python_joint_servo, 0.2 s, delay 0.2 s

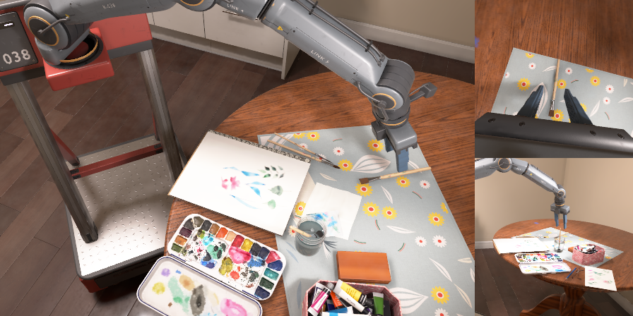R joints -47 60 57 15 47 138, 599 663 82, 6 34 -94, 99 -17 0, 54. Torso joints 588. Camera 1039 70 897, -57 22 -79, 38 93 -1
arm.servo_j([-0.824, 1.048, 0.991, 0.260, 0.823, 2.413])
arm.gripper.move(0.054)
torso.move(0.588)

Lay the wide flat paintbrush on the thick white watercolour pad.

arm.servo_j([-0.824, 1.070, 0.971, 0.263, 0.819, 2.411])
arm.gripper.move(0.036)
